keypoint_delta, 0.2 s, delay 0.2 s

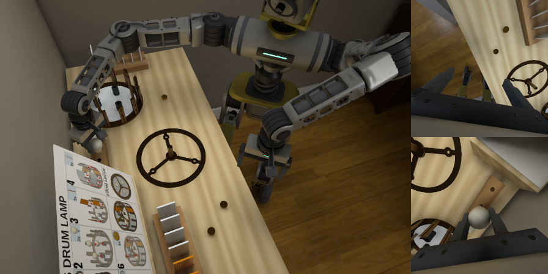R -346 821 543, 0 100 -1, -43 -1 -90, 43. L 185 723 408, 0 100 0, -95 0 31, 110. Base. Camera 969, 3 81 58, 100 -4 0

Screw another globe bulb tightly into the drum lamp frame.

R502481589464500497538500506 L500500500 B500500500
